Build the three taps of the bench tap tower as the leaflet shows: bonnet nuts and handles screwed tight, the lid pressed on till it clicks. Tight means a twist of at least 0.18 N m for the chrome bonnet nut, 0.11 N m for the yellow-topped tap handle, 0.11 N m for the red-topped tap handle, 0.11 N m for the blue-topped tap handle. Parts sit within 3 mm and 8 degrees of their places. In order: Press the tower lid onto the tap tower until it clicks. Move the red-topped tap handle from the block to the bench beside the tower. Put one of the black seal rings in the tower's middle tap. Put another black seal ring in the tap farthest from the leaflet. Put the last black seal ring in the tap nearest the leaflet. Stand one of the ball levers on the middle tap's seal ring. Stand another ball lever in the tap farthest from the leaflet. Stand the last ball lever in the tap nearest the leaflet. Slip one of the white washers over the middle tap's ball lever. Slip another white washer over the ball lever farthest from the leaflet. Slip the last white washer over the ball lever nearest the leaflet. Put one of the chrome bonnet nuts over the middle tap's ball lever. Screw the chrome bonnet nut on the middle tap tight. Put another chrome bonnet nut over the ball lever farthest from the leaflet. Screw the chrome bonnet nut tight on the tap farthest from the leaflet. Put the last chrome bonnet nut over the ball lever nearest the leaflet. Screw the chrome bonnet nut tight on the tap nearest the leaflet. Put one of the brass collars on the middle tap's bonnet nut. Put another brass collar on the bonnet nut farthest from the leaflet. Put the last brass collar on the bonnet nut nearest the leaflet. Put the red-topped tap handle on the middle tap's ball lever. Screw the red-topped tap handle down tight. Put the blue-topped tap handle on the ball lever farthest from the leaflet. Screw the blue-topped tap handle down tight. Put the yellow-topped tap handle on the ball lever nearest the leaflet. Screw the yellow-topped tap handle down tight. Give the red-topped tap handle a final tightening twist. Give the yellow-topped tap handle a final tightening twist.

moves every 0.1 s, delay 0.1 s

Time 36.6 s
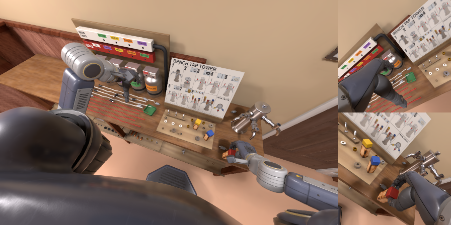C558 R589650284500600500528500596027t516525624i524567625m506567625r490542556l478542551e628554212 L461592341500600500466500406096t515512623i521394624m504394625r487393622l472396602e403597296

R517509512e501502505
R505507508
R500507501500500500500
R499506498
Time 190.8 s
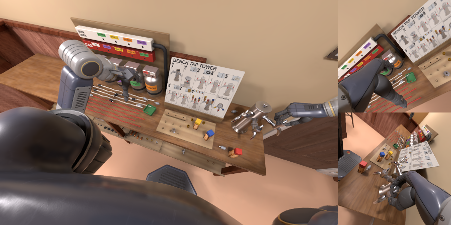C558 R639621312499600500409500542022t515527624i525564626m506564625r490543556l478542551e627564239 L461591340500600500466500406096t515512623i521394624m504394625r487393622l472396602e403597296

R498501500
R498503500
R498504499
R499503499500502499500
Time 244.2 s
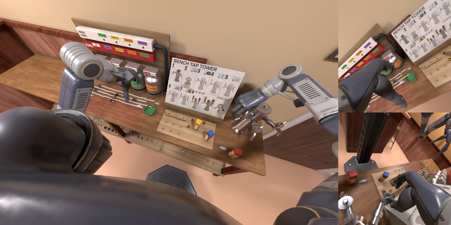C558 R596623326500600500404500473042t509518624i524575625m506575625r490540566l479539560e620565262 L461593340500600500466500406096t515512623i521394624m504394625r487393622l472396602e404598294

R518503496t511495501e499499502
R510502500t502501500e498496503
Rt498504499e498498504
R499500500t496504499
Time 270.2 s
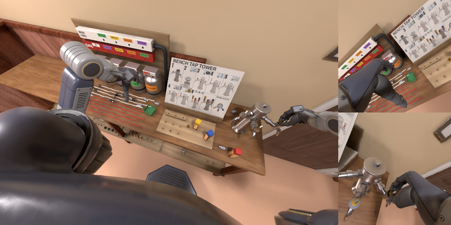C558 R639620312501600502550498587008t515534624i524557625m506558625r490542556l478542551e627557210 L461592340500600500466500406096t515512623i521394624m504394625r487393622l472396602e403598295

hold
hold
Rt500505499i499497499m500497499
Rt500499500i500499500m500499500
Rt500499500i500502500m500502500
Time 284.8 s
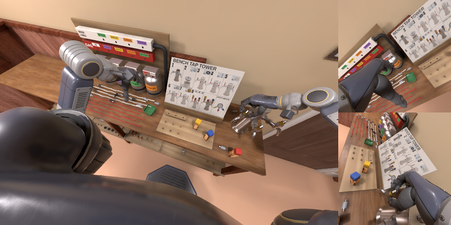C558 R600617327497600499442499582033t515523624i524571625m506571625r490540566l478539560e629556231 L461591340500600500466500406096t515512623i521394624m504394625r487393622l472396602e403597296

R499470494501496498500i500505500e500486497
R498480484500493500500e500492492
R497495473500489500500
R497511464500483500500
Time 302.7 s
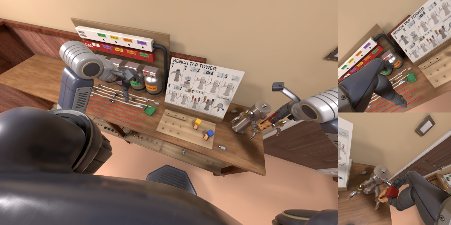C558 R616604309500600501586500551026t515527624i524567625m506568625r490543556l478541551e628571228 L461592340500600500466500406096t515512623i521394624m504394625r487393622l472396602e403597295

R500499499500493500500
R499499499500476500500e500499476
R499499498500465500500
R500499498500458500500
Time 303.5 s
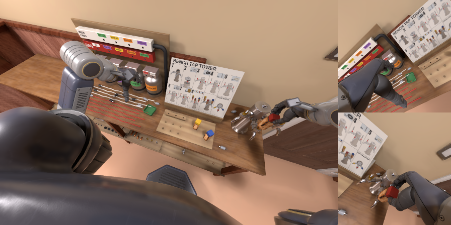C558 R616604310500600500529500596026t516527624i523567625m506567625r490543556l478542551e625574210 L461592340500600500466500406096t515512623i521394624m504394625r487393622l472396602e403598295

R499499499
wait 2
Rt501520494i499489497m499490496
R499498499t500502500i500499500m500499500
R499497499t500499500i500501500m500501500
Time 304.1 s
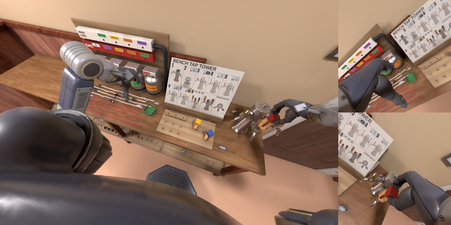C558 R616604309500600500525500597027t516525625i524568626m506568625r490543556l478542551e625574210 L461592340500600500466500406096t515512623i521394624m504394625r487393622l472396602e403598295

Rt500498500i500503500m500503500
Rt500498500i500504500m500504500
R499498499t500493500i500507500m500507500r500499502l500499501
Rt500490500i500509500m500508500r500498504l500499503
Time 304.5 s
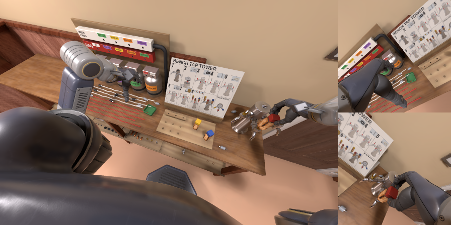C558 R616603310500600500525500597036t516522625i524573626m506573626r490543556l478541551e625574210 L461592340500600500466500406096t515512623i521394624m504394625r487393622l472396602e403598295

Rt500493500i500505500r500497505l501498506
R500500499r500499506
Rt499500500l500500502
R500500499500497500500r500501503l500500502
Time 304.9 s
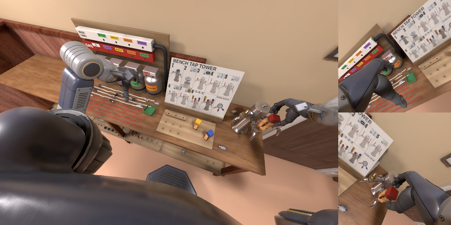C558 R616603310500600500525500597048t515515625i524578626m506578626r490541563l479540556e625574210 L461592340500600500466500406096t515512623i521394624m504394625r487393622l472396602e403598295

R500500498500485500500r500500502e499500497
R500500498500472500500r500500502
R501500499500463500500l500500502
R500501499500457500500r500499501
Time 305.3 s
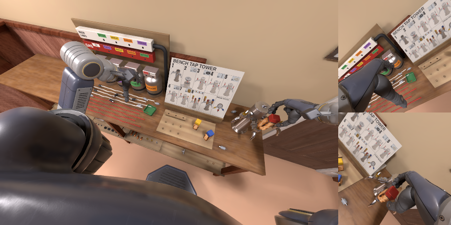C558 R616604309500600500488500599048t515515625i524578626m506578626r490541565l478539558e625575210 L461592340500600500466500406096t515512623i521394624m504394625r487393622l472396602e403598295

R500500499501454500500
R500500499500454500500l501500501e505498527
R499499500500455500500
R499499500500456499500
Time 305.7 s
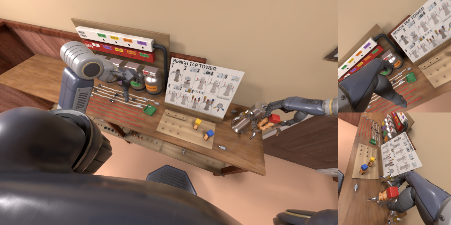C558 R616604309499600500427500569048t515515625i524578626m506578626r490540566l479539560e626575222 L461592340500600500466500406096t515512623i521394624m504394625r487393622l472396602e403598295

R499500499500462499500e503488534
R499499499500471500500
R499499499500484500500
hold
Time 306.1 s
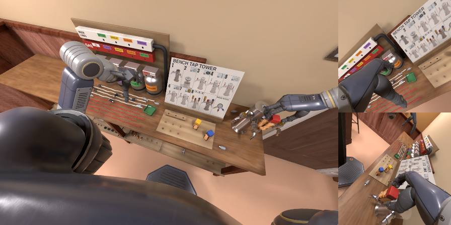C558 R616604309500600500405500531048t515515625i524578626m506578626r490540566l479539560e627571233 L461592340500600500466500406096t515512623i521394624m504394625r487393622l472396602e403598295

R500499498
R500499498500500500500
hold
Rt500505500i500495500m500495500
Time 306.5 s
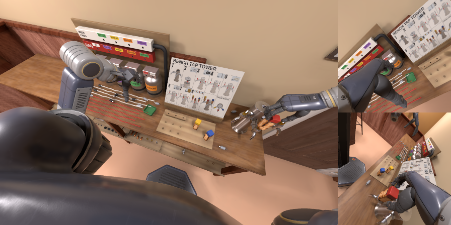C558 R616603309500600500405500530048t515515625i524578626m506578626r490540566l479539560e627571233 L461592340500600500466500406096t515512623i521394624m504394625r487393622l472396602e403598295

R499501500t500506500i500494500m500494500
Ri500494500m500494500
Rt500505500i500494500m500494500
R500500498t500505500i500494500m500494500
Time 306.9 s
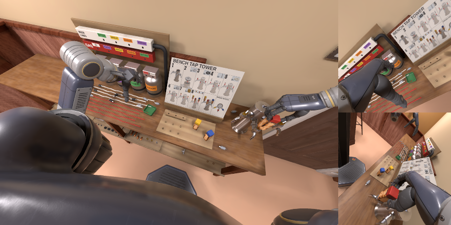C558 R616604309500600500405500531035t515521625i524571626m506571626r490540566l479539560e627571233 L461592340500600500466500406096t515512623i521394624m504394625r487393622l472396602e403598295

Rt500505500i500493500m500494500
Rt500506500i500496500m500494500
Rt501508498i499495498m500497498l500500499
Rt502522494i499490497m500491496r500501498l500500498
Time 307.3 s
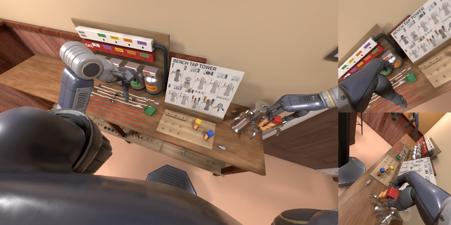C558 R616604309500600500405500531028t515523625i524567626m506567626r490540566l479539560e627571233 L461592340500600500466500406096t515512623i521394624m504394625r487393622l472396602e403598295

Rt503534487i498484494m500486493r500500497l500500497
R499499499500503500500t504536486i498482494m499484493r500500497
R499499499500515500500i497480494m499482493r500500497l501500497
R499499499500529500500t504535486r500500497e500506474
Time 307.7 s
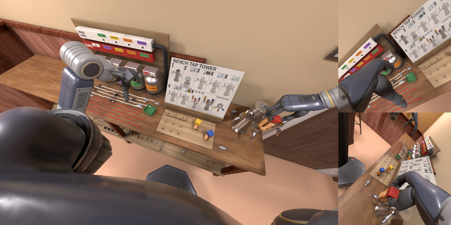C558 R616604309500600500408500540026t515526624i524567626m506567625r490540562l479540556e627572230 L461592340500600500466500406096t515512623i521394624m504394625r487393622l472396602e403598295

R500499498500540499500r500500497l501501498
R500499498501546499500r500500497l500500498
R500499499501548500500e495504464
R500499499501548500500r500501497l500500498
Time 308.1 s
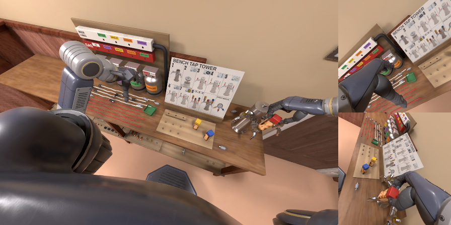C558 R616604309500600500452500588026t515526625i524566626m506567626r490540559l479540554e626575215 L461592340500600500466500406096t515512623i521394624m504394625r487393622l472396602e403597296

R499499499500548500500
R498499499500547500500e498501491
R499499499500546500500r499501499l500501499e499506504
R499499499500546500500
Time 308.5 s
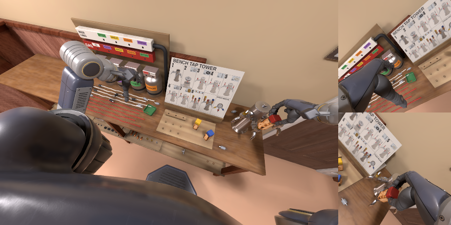C558 R616604309499600500522500598026t515526625i524566626m506567626r490541557l479540552e624576210 L461592340500600500466500406096t515512623i521394624m504394625r487393622l472396602e403597296

R499499500500547500500
R499499499500547500500r500502499l500501499e508489535
R499499499500542499500e508483537
R500498500500534499500
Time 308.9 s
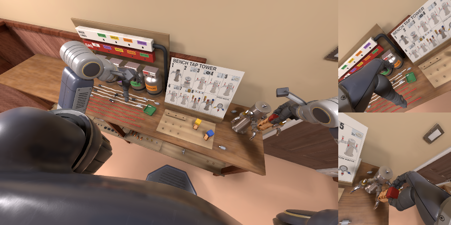C558 R616604309500600501578500562026t513526624i524566626m506567626r490543556l478542551e627572222 L461592340500600500466500406096t515512623i521394624m504394625r487393622l472396602e403597295

R500498499500520500500
Rt508535485i497482493m499481491
R500499498499490500500e501496491
R500499498499474500500t510535485e499503475
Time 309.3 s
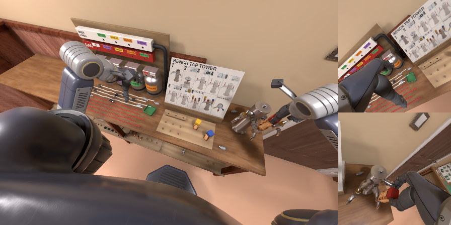C558 R616604309500600500584500554026t513526624i523565626m507567626r490543556l478542551e628571225 L461592340500600500466500406096t515512623i521394624m504394625r487393622l472396602e403598295

R500499498500463500500
R500499498500457500500
R500498499501460500500t504535486i498480493m499483493
R500498500501467500500
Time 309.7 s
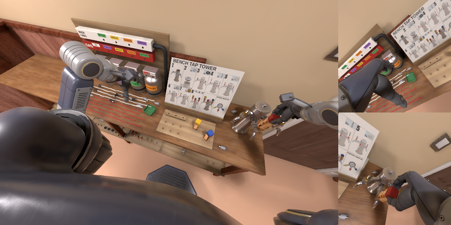C558 R616604309500600500541500591026t518526624i523567626m507566625r490543556l478542551e625574212 L461592340500600500466500406096t515512623i521394624m504394625r487393622l472396602e403598296

R500498500501480500500
R499498499501492500500t500535486
hold
hold
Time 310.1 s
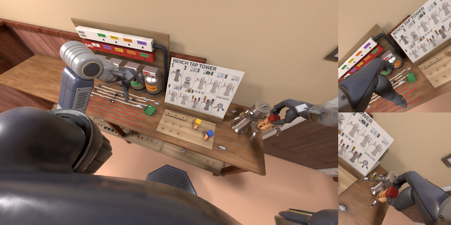C558 R616604309500600500524500597025t519525624i523567626m506565625r490543556l478542551e624576210 L461592340500600500466500406096t515512623i521394624m504394625r487393622l472396602e403598295

hold
Rt498535486m499485493
hold
hold
R499498499
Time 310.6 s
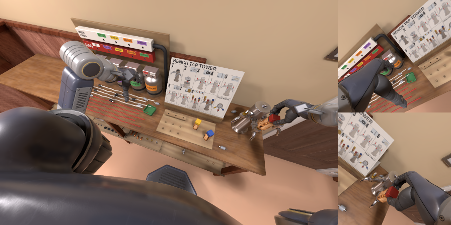C558 R616604309500600500524500597026t518526624i523567626m506565625r490543556l478542551e624576210 L461592340500600500466500406096t515512623i521394624m504394625r487393622l472396602e403597295

hold
hold
R499497499t498522493i499488496m500490496
R499496499t500504499i500498499m500498499
Rt500499500i500501500m500501500
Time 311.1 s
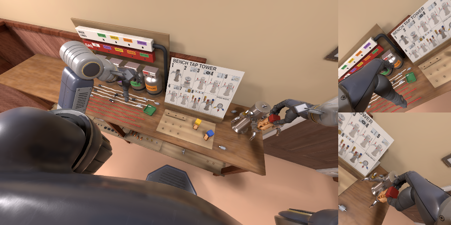C558 R616604309500600500524500597027t518525624i524568626m506566625r490543556l478542551e624576210 L461592340500600500466500406096t515512623i521394624m504394625r487393622l472396602e403597295

R499496499t500498500i500502500m500502500
R499497498t500497500i500503500m500503500
Rt499495500i500505500m500506500r500499501l500499501
Rt498491500i500511500m500510500r500499502
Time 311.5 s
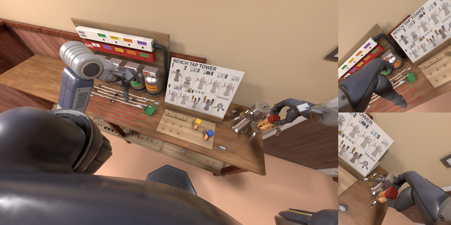C558 R616603309500600501524500597035t518521625i524572626m506570625r490543556l478542551e625575210 L461592340500600500466500406096t515512623i521394624m504394625r487393622l472396602e403598295

Rt498493500i500508500m500509500r500498506l501498505
Rt498497500i500503500r500499504l501499503
Rr500499507l501499506
R499499499
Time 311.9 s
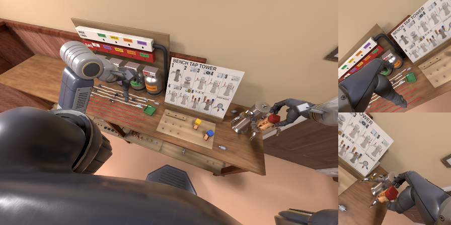C558 R616603309500600500524500597049t516515625i524579626m506578625r490541562l479540556e625575210 L461592340500600500466500406096t515512623i521394624m504394625r487393622l472396602e403598295

Rr500499504l500499504
R499496499
R499489499
R498483499
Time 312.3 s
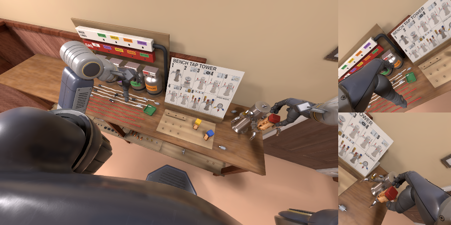C558 R616601309500600500524500597049t516515625i524578626m506579625r490540566l478539559e625574210 L461592340500600500466500406096t515512623i521394624m504394625r487393622l472396602e403598295

R496481499500499500500e504486505
R487486500500497500500e504487505
R473497500500495500500
R460510501500492500500
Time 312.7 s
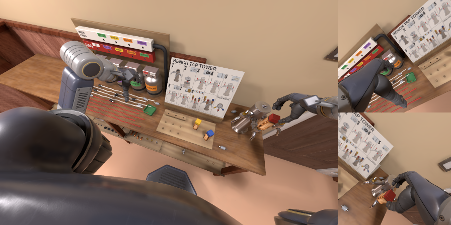C558 R610596310500600500520500598049t516515625i524578626m506579625r490540566l478539559e626570212 L461592340500600500466500406096t515512623i521394624m504394625r487393622l472396602e403597296

R451521502500488500500
R448528503500485500500e498516514
R449533502500483500500e497517514
R451537501500482500500e495520514
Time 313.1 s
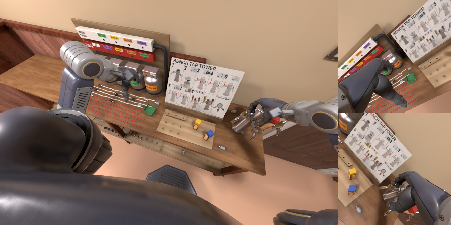C558 R588608311500600500498500600049t516515625i524578626m506579625r490540566l478539560e626577218 L461592340500600500466500406096t515512623i521394624m504394625r487393622l472396602e403598295

R454540501500482500500e493523514
R458543502500482500500e492524513
R462547502501483500500e490524510
R469548501501485501500e490522506
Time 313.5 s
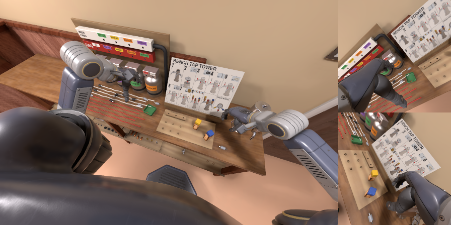C558 R569627312500600500471500596049t516515625i524578626m506579625r490540566l478539560e622587224 L461592340500600500466500406096t515512623i521394624m504394625r487393622l472396602e403598295

R479546499500488501500e490519503
R488538499500492500500e492514501
R494526499501496500500e495508500
R498514499501498500500e498504499
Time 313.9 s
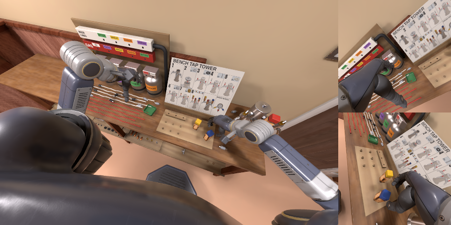C558 R563644313500600500459500591049t516515625i524578626m506579625r490540566l478539560e619593225 L461592340500600500466500406096t515512623i521394624m504394625r487393622l472396602e403598295

R501505499e499502499
hold
hold
R500499499
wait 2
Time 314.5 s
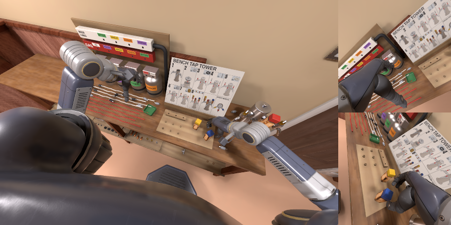C558 R563645313500600500458500591049t516515625i524578626m506579625r490540566l478539560e619594225 L461592340500600500466500406096t515512623i521394624m504394625r487393622l472396602e403597295

R501500499
hold
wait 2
R499507499
R498514499
